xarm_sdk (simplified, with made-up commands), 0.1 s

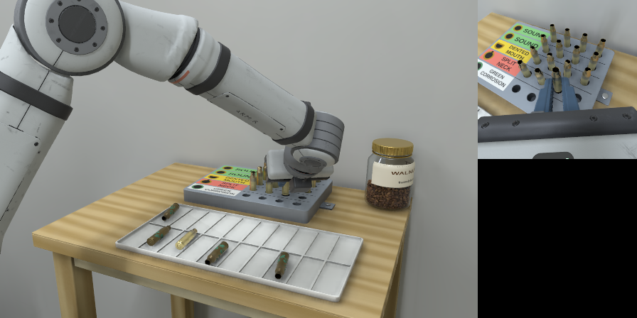R 663 192 62, 28 77 -57, 94 -34 0, 12. Camera 208 -501 355, 43 86 -29, 89 -45 0
arm.set_servo_cartesian([662.7, 192.2, 61.7, -180.0, -55.0, 70.1])
arm.set_gripper_position(96)

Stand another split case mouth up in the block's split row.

arm.set_servo_cartesian([662.9, 192.3, 56.4, -179.9, -54.9, 70.1])
arm.set_gripper_position(72)
